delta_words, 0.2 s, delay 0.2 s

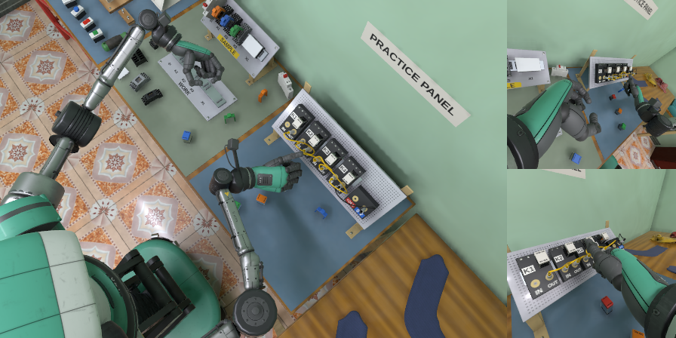R 97 994 338, 48 67 56, 88 -33 -36, 0, tips 65 96 80, 22 55 80, 5 55 84, -12 51 79, -29 49 69. L -129 887 524, 23 47 -85, -90 -23 -38, 12, tips 18 -28 106, 18 -66 108, 6 -44 74, -10 -40 66, -22 -39 60. Base. Camera 1125, 0 95 30, 100 0 0

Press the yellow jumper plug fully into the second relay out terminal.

R left 12 down 6 away 9 tipnear 6 ccw 6 tipright 5t499500500i500500500m500500500r500500500l500500500 L right 0 open 1t500500500i500500500m500500499r500500500l500500500 B500500500
